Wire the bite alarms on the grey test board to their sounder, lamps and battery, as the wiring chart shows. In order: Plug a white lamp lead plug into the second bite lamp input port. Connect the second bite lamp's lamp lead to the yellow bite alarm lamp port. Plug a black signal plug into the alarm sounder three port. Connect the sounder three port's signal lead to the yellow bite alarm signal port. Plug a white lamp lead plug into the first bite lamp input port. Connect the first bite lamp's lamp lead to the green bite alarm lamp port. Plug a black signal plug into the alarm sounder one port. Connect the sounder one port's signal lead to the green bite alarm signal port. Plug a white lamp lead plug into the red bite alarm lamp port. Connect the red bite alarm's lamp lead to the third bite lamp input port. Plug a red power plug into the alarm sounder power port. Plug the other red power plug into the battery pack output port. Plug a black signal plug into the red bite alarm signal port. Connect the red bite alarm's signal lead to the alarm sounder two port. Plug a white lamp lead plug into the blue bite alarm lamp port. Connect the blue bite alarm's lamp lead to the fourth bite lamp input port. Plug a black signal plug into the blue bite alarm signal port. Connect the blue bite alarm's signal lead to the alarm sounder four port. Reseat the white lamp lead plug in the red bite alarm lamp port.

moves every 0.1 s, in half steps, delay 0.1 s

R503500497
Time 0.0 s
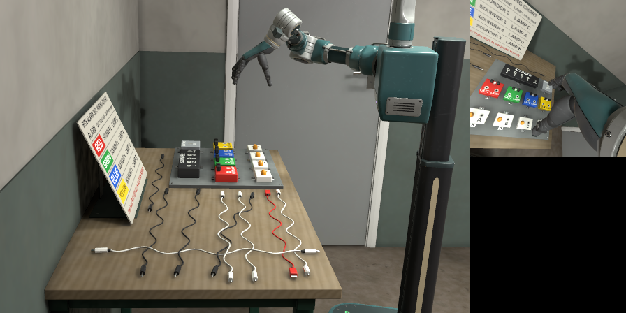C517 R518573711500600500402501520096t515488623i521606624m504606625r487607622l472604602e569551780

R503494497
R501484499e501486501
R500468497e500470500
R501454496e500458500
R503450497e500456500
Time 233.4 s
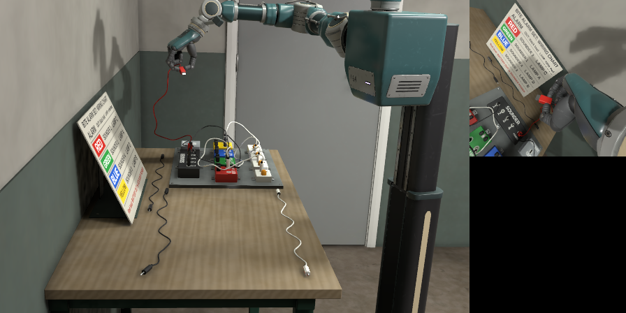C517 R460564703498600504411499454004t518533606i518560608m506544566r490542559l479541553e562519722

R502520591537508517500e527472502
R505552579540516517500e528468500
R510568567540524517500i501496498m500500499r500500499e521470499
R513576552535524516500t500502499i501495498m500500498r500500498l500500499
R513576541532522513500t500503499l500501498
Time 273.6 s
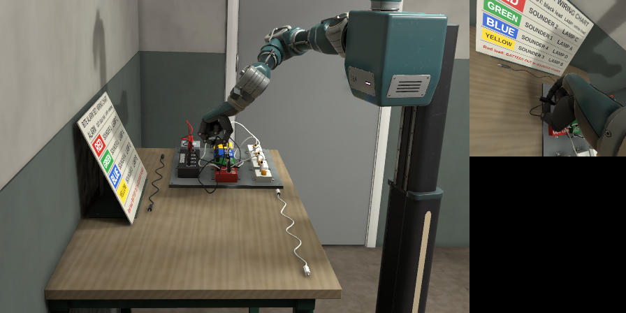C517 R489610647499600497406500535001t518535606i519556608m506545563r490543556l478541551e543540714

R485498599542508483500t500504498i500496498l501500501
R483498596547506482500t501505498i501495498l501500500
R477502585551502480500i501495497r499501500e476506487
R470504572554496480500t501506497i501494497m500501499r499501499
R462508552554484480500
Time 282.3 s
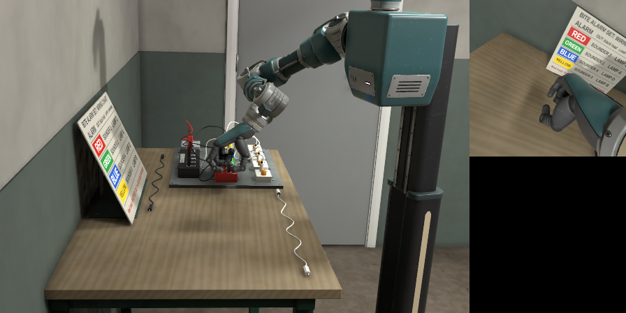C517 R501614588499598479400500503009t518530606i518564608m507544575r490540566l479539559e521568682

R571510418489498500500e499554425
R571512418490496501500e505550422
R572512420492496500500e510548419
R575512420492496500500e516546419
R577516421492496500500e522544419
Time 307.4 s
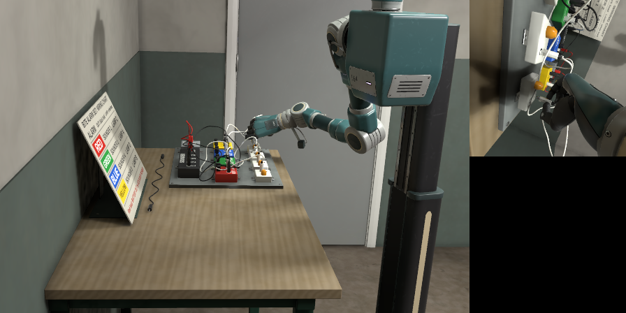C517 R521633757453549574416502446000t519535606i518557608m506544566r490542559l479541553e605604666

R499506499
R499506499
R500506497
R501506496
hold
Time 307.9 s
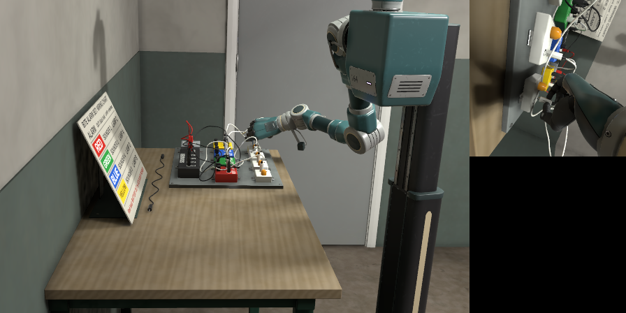C517 R521634757453549574416502445000t518535606i518557608m506544566r490542559l479541553e605604666

Rt501504498i501495498r500500499
Rm500501498r500501498l500500499
Rt501505498i501494497l500500498
Rt501508497i502492496
R501506499t502515492i503485491l501500500
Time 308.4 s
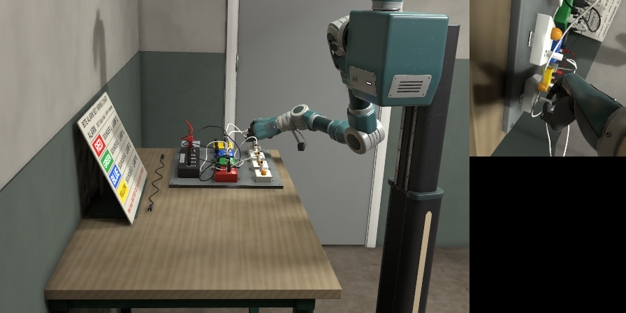C517 R521634757453549574416502445000t518535606i519557608m506545564r490543557l478541552e605604666

R501512499t503523485i505479484
R504514499t503523484i504478483l500501500
R504516499m500500499r500500499
R506520500l500501499
R506522500t505522485l500500499
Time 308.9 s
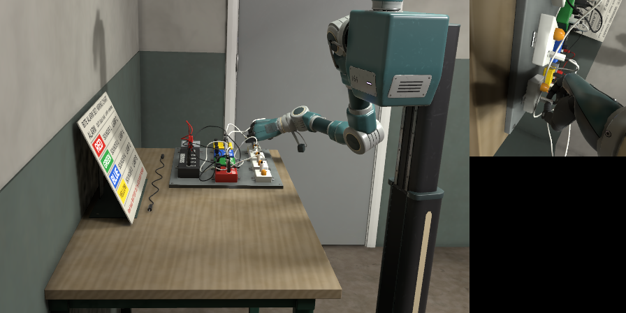C517 R521635757453548574416502445000t517537605i519557608m506545564r490543557l478542552e604604666

R506524500
R504520499
R504522499
hold
R504520499499500496500
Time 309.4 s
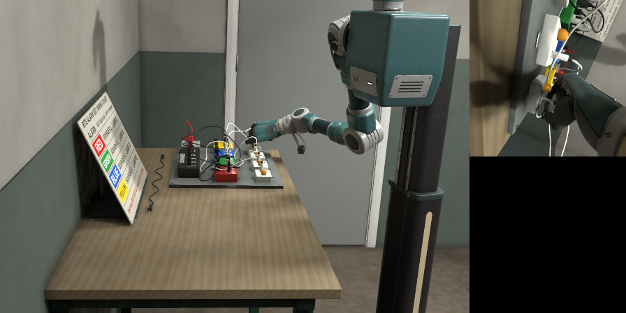C517 R522637757453548574416501445000t517537605i518557608m506545563r490543556l478542551e603604666

hold
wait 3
R504516499
R504512499
R503508497
R501504499t503517490i504481488
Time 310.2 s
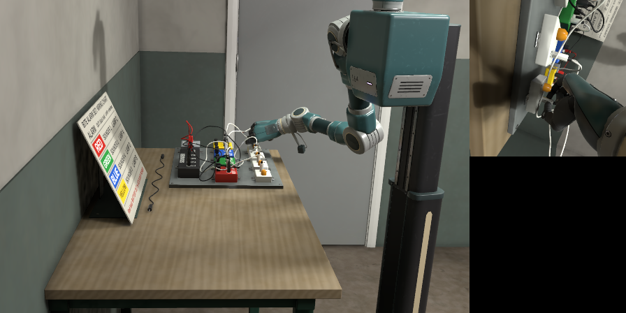C517 R522637757453549573416502445000t517537605i518557608m506545563r490543556l478542551e604604666

Rt501506497i501493497
R501504499t500499500i500501500
hold
R501504499t500498500i500502500
Rt500497501i500502500
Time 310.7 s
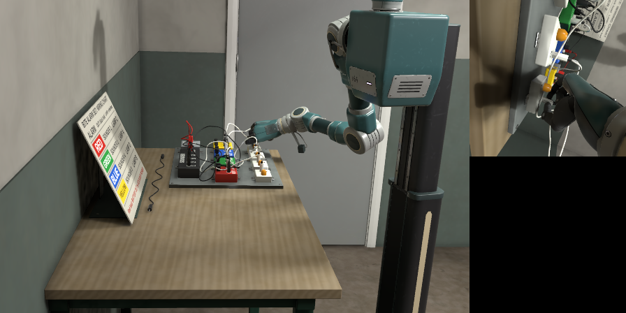C517 R522637757454549573416502445001t517535605i518559608m506545563r490543556l478542551e604604666

R500498497t500494501i499506499m500500502r500499501l500499501
Rt500494500i499507499m500499505r500499504
Rt501497500i499504499m500498507r500499504l501498505
Ri500501500m500499507l501499503
R500496497t501500501m500500505r500498504l501499506
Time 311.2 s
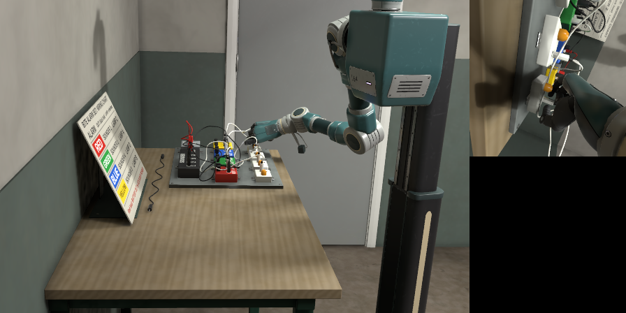C517 R522637757454549574416502445010t517529606i517566607m506543569r490541560l478540554e604604666

R504482493m500501503r500498504
R509464486
R507446482497502500500m500500501r500500502l500500502e516496496
R497434477493504499500m500500501e514494503
R480430460477504491500r500501501e511488520
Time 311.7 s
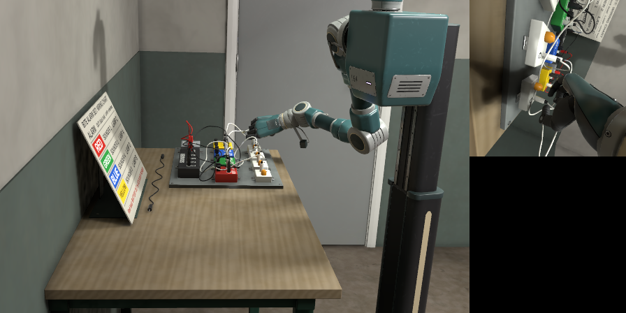C517 R523628754454551573416502446011t518529607i518566608m506543573r490540565l478539559e609603665

R463436440460504480500t500501500i500498500r500501501e500484542
R454452425452502472500t500503499i500497499l501500499e481484555
R449468415446502469500t500501500i500499500l501500500
R448478411444502466500
R447482409444500466500
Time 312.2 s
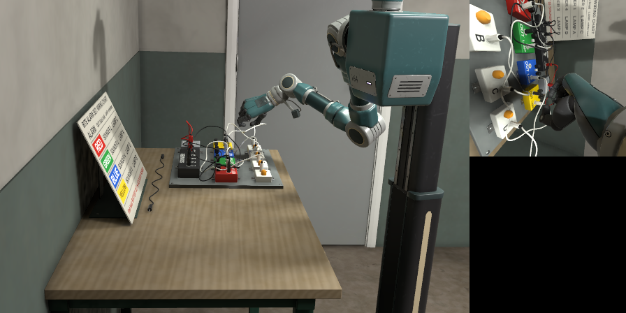C517 R513616735472584547414500449008t518531606i518564607m506543574r490540566l479539559e603599678

R447484406446500469500
R447488406449500472500
R447490406453500473500
R445492405458500474500e421500511
R447494404460500477500
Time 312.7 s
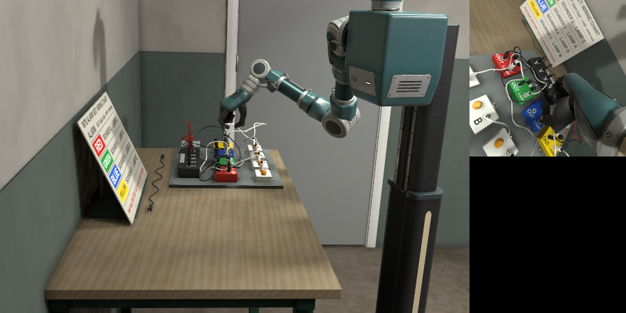C517 R499614708499600503414500449009t518530606i518564608m506544574r490540566l479539560e584596687

R448494405465500481500
R449496404475502486500
R449498404482504490500
R449500404486510494500
R449504404489518497500
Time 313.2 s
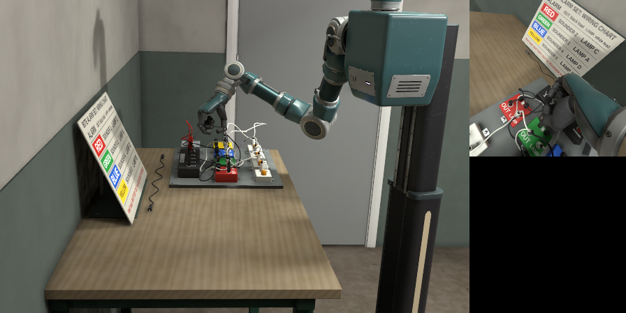C517 R485613681513597477413501451009t518530606i518564608m506544574r490541566l479539560e569599682

R449506404492524497500
R452508404492528497500e473526436
R452512404493532499500e479526428
R452514404494534500500e482524425
R452514406494536500500
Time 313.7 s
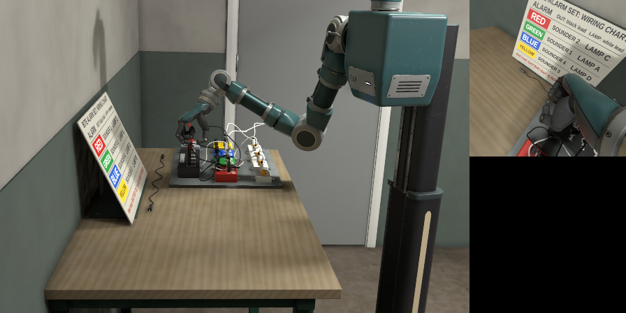C517 R472616658510594468404501472009t518530606i518564608m506544574r490541566l479539560e563604669

R452516406493536501500
R452522406493538501500e493508448
R454528408494538500500e496502476
R458542415493534501500e494500491
R462556425489530503500e496500499
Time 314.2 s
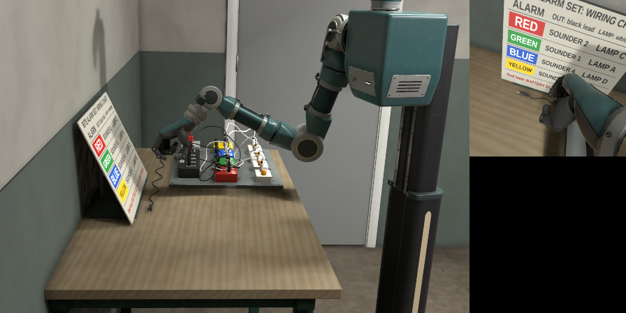C517 R457622632498592461400501506009t518530606i518564608m506544574r490541566l479539560e559608653

R476566450489520503500e501498516
R490568476493508501500e507500516
R500558492496502501500e510502507
R503542497497502503500
R503522500
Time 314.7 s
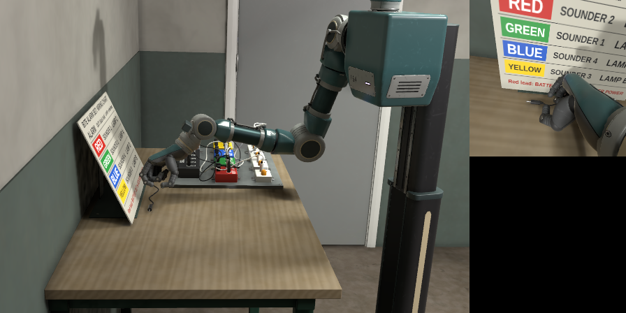C517 R450639620490588454402500521009t518530606i518564608m506544574r490541566l479539560e560608654

hold
hold
hold
hold
R494504486500504503500t500504500i501495500
R489510472501508504500e492500483
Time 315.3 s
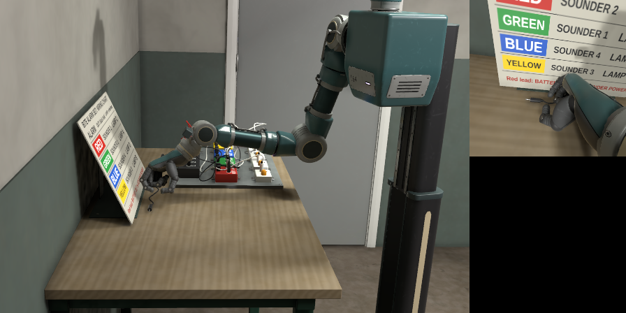C517 R450641620489588454402499522009t518530606i518564608m506544574r490541566l479539560e560608653

R485518465503510506500i500495500e489498486
R483524466501510507500t500502500i500495500e489498489
R492528477e492498497
R500526492t500502500e496498507
R503518500t500502500e497498508
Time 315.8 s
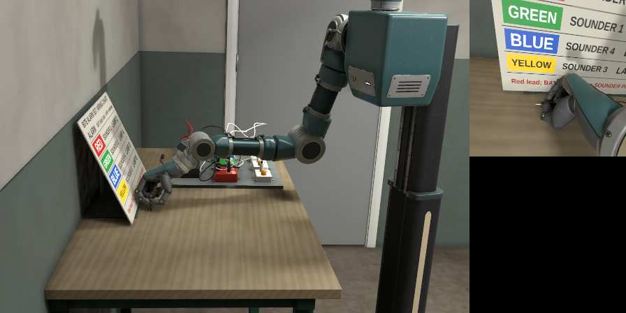C517 R446647613483588456404495529000t518535607i518557608m506544574r490541566l479539560e558608650

R504512501t500503500
R511510500t500500499i500498499
R521510501t501502498i501496499m500500498r500500498l500500498
R527508502m500500497r500500497
R530508502t500503498m500500497l500500497
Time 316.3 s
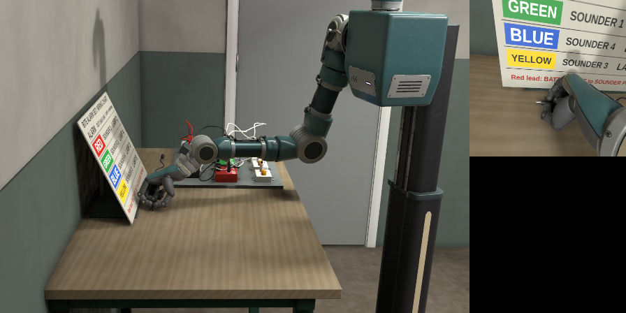C517 R448649613482588456404495529000t518536606i520553605m506544573r490540565l479539559e560608651

R528506500m500500497r500500497
R527504502t500502499
R520494500500500494500t500499500i499504502m500500499r500500499
R511482503497500489500t500495502i498509503m500500502r500500502l500500502
R510466516t500492503i498512502m500499504r500499503
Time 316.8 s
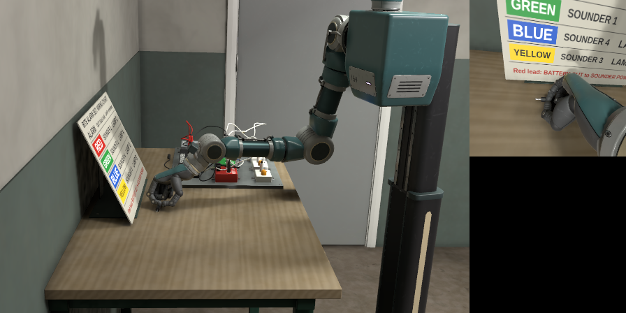C517 R454647613485588455404499529000t518536605i519555607m506544570r490540562l479539557e564609653

R517460528t500493502r500500502
R521470530t500496500m500500502r500500502l500500502
R517482526m500501501
R510494513m500501501
R503498503
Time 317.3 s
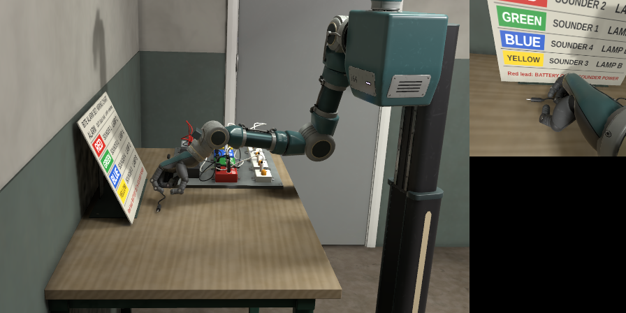C517 R458641620486588455404500529009t518530606i518564607m506543574r490540566l478539560e567608659

hold
hold
R503498500
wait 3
R497500494500494500500
R493500490500486500500
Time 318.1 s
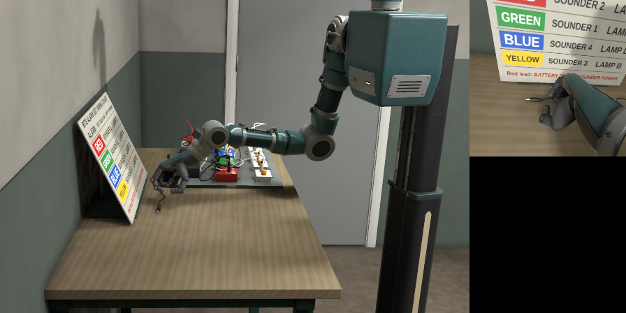C517 R457641620486588455404500529009t518530606i518564607m506544574r490540566l478539560e567608659

R489502486500478500500
R486508483500472500500
R485516479500468500500
R485524479501470501500
R492530483501482501500
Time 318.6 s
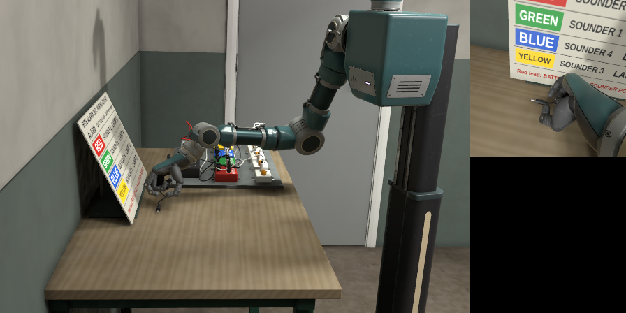C517 R454644616498588453400500504009t518530606i518564607m506544574r490540566l478539560e556604666

R499532487500494500500
R503526492
R503516497499500501500
R501508499
hold
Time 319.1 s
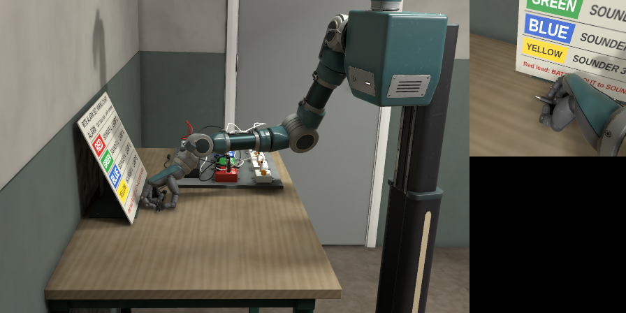C517 R453651614501588453400500499009t518530606i518564607m506544574r490540566l478539560e555604664

hold
Rt499502501i500498501
R503502500t499505501i500496501
Ri500495500
Ri501495500
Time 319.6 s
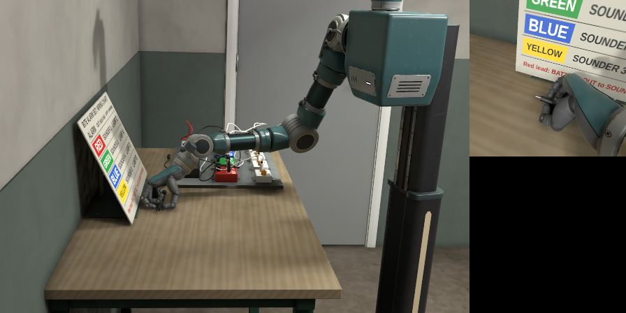C517 R453651614500588453400500499007t518531606i518563608m506544574r490540566l478539560e555603664

Ri501495500
Ri501495500
Rt499499499i500498499
Rt500503498i501495497m500500498r500500499l501500498
Rt500506497i501493496m500500497r500500497
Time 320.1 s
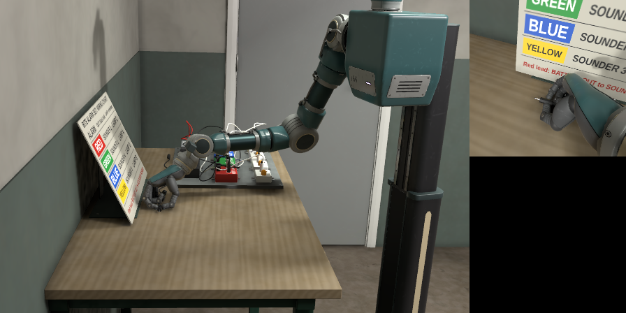C517 R453651614500588453400500499002t518534607i519557608m506544574r490540566l478539560e555603664

Rm500500497l501500497
Rm500500497r500500497
Rt500506498m500500497r500500497l501500497
Rm500500497r500500497
Rm500500497r500500497l500500498
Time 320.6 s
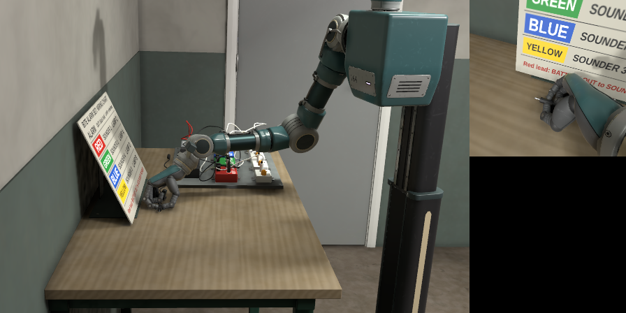C517 R453651614500588453400500499000t518534606i519556607m507544569r490540561l479539555e555604664

Rm500500497r500500497l500500498
R503500500
R503486500503500500500m500500497r500501498l500501498
R503470500
R501450499503498500500t500504498i501495498m500501498
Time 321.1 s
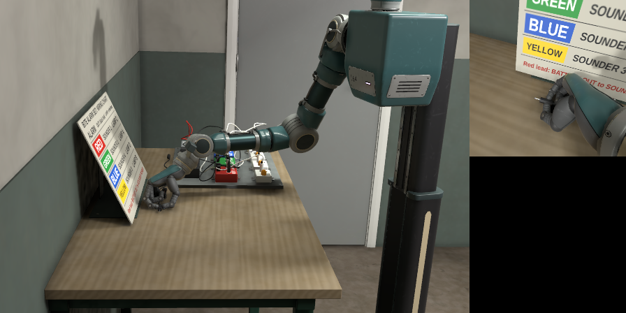C517 R453650614501588453400500499001t518534606i519556607m507544565r491540558l479540553e555603665

R501438499506498500500t500503499i500497499m500501500r499502500l500501500
R503422497m500500501
R504412496506500500500i501496498m500500502r499501501l500500501
R503404494506498500500
R504402490506498500500t500504498
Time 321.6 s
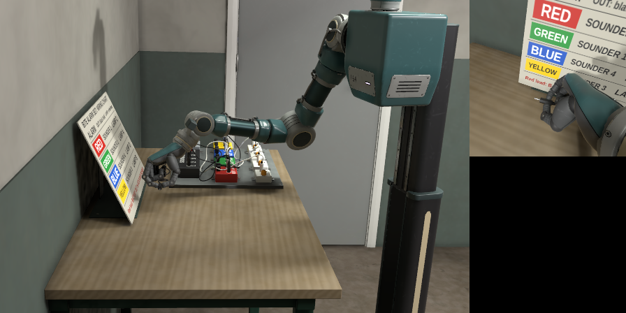C517 R453632614501590457400500498001t518534607i519556608m507544565r490542558l478541552e552602667

R506400489506498500500t501505498i501495498
R506398489506498500500i501494497m500500499r500501499l500501499
R507394487506498500500t501506497m500500498r500501498
R507392484506498500500t501507497l500501498
R507390484507498499500
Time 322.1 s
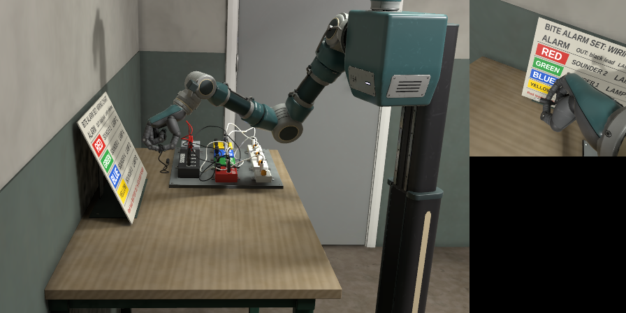C517 R454601611501593462400500497001t518534606i519556608m507545564r490543557l478542552e539595668

R509388486507498499500m500500499
R511386486506498500500
R513388484506498500500
R517388483506498500500
R518390482506498500500e434432490
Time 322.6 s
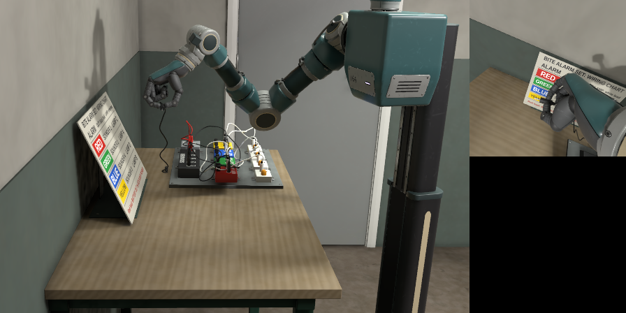C517 R456571607501595468400500496001t518534606i519556608m507545563r490543556l478542551e521582663

R524390482506498500500e435412514
R527390485506498500500e441396525
R535392487507498501500e449390528
R547400490510498501500e460388531
R565422497514496500500e476400535
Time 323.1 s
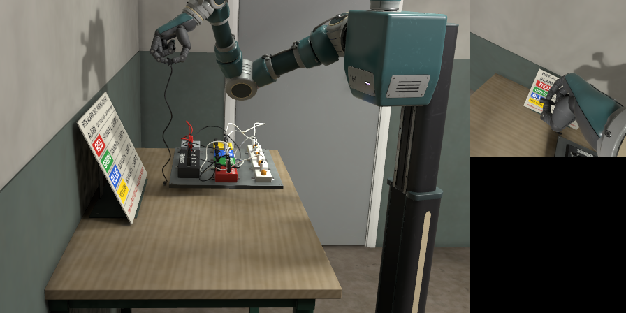C517 R463542604501597474400499494001t518534606i519556608m507545563r490543556l478542551e506554668

R578448507517496500500e493410547
R562486537520496500500e518430575
R537516565523494500500e542444596
R515532581521494501500e560460606
R507536583518496501500e566478595
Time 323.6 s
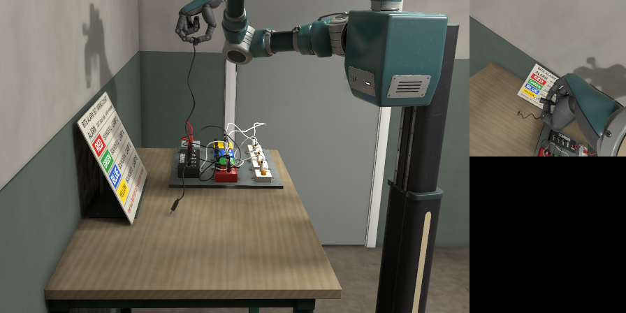C517 R477535612501600490400500491001t518534606i519556608m507545563r490543556l478542551e509538683

R504536583517496500500t501505497
R504538583517496500500t500505498r500501499
R503538585517496503500t500503499i500497499m500500501r500500501l501500501
R502538588517496503500m500500502l501499502
R504540589517496503500i500497498m500500503r500499502
